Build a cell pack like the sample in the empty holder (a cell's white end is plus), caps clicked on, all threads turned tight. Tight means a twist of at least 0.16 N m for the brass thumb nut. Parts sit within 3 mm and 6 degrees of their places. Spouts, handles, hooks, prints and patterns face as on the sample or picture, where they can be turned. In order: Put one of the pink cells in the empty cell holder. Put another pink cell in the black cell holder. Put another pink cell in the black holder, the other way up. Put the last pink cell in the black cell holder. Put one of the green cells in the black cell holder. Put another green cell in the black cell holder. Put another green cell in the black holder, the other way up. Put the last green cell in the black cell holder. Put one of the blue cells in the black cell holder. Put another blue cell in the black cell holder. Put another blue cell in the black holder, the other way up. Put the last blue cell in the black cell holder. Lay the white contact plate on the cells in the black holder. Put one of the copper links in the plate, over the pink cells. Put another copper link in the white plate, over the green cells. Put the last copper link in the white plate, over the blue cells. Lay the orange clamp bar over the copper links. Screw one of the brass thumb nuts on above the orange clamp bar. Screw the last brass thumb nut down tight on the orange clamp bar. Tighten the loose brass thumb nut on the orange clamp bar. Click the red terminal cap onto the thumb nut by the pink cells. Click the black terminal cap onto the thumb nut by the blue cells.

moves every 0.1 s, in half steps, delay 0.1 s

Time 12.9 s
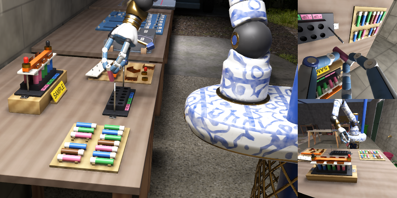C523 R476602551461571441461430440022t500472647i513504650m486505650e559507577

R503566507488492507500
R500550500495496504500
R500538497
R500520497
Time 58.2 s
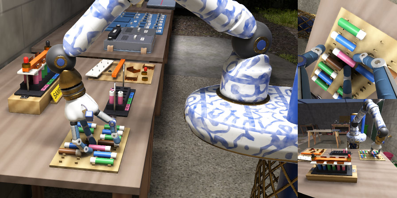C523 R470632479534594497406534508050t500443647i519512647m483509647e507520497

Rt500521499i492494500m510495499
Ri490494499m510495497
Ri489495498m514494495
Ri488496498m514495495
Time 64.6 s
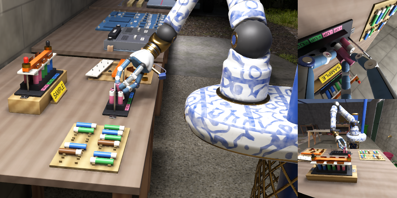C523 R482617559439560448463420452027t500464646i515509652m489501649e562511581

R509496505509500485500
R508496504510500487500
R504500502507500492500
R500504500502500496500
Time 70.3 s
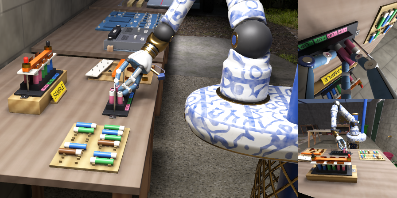C523 R482620559442566453459426447027t500464646i514509652m489501649e560510580

R502498499
R502492499
R502488499
R503486500
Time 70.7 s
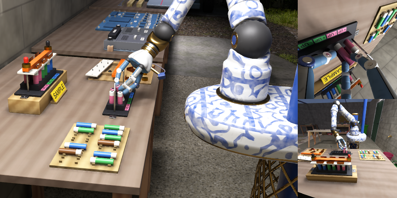C523 R482619559442566453459426447027t500464646i514509652m489501649e560509579

R501490502
R500496500
hold
hold
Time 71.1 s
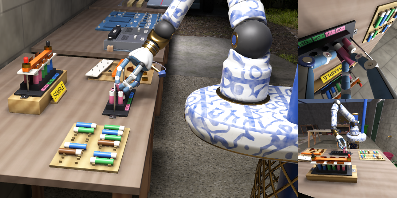C523 R482617559442566453459426447027t500464646i514509652m489500649e561508578

hold
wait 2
R503500503496488508500
R505502503494476518500
R508502507492472519500
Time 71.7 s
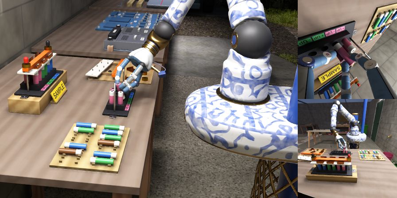C523 R483617559442561446468422445027t500464646i514509652m489500649e561511581

R508502507492472519500
R507504505492474519500
R504504505493478516500
R503504503495486509500
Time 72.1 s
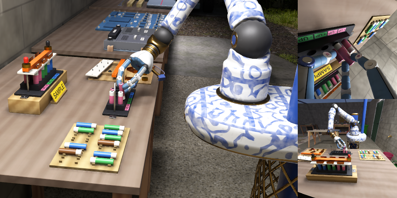C523 R484618560446550432490417446027t500464646i514509652m489500649e561519587

R499506498
R496506495
R495506497e492502499
R493504498e490502498
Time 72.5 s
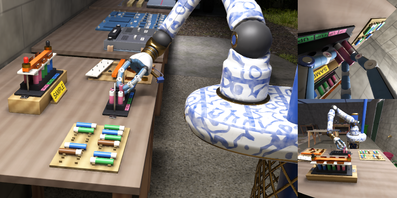C523 R484619560447549431492416446027t500464646i514509652m489500649e560521588

R493504498e493504501
R497506500e497506503
R500508500e500506503
R503506500e500504503
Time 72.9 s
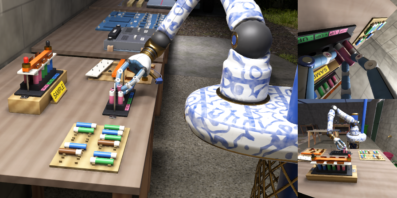C523 R483620560447549431492416446027t500464646i513511652m488501649e559522589

hold
hold
hold
R500500500
R500496500
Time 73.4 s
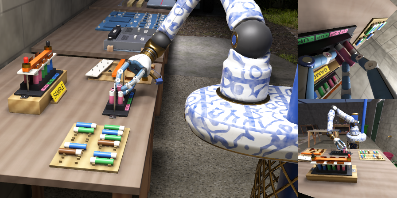C523 R483620560447549431492416446028t500464646i513511652m488502649e559522589

hold
R498500501
R500500503
hold
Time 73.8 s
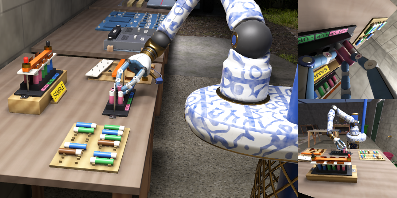C523 R483620560447549431492416446027t500464646i514509652m489500648e559522589

hold
hold
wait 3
R500500497
hold
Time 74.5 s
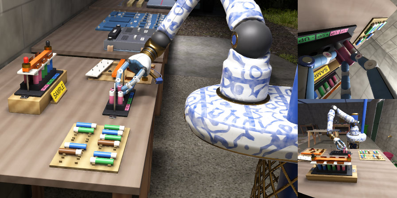C523 R483620560447549431492416446027t500464646i514509652m489500648e559522589

hold
hold
R504500502509510495500e516482492
R507500502520520489500e533466484
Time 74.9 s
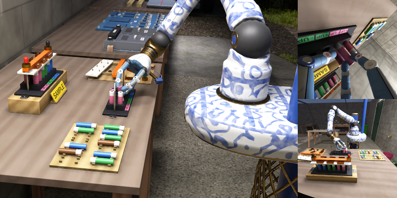C523 R483620560447550432491416446027t500464646i514509652m489500648e561521588

R510502500523524487500e536462481
R508504501523524484500e530464480
R506506501522524482500
R503506497522524482500e514472479
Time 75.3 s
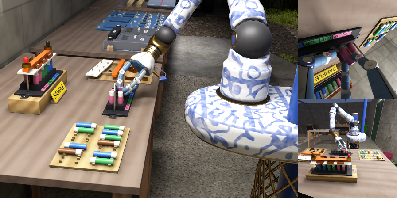C523 R484621560443566451472428436027t500464646i514510652m489500648e567513584

R501504494522524482500
R502500496520522484500
R500500497512514490500
hold
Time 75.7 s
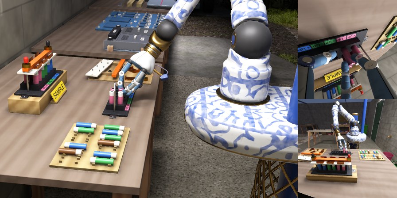C523 R485622560445578471454442433027t500464646i513511652m489500648e567508579

R500500500502500499500
hold
R500500500
Rt500489500i505499498m493504500
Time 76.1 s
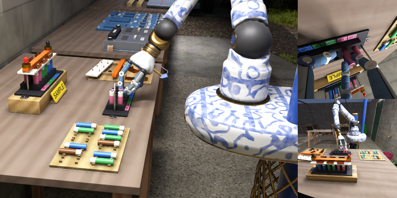C523 R485623560445579472453444432027t500464646i513511652m489500648e566507579

Rt500474500i512499499m491505500
Rt500477500i513498499m491505500
Ri510502499m491507500
Ri500502497m498505499
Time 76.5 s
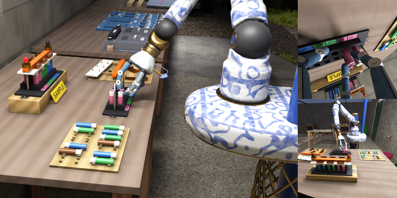C523 R485623560445579472453444432054t500441647i524509651m481504648e566507579

Ri494501496m501504499
Ri493500497
Rm502502499
hold
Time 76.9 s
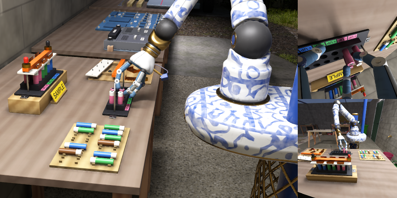C523 R485623560445579472453444432053t500439647i519511647m481509647e566507579

hold
R500482500
R497462500499502498500
R492436496502506496500
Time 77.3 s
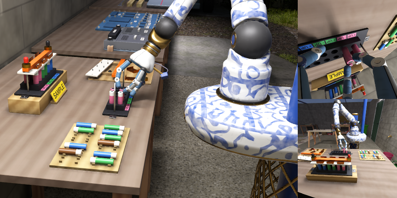C523 R485620560445579472452444433053t500439647i519510646m482510646e566506577

R481420492505510491500
R460418476509512482500
R436430456509512480500
R422452432510514477500
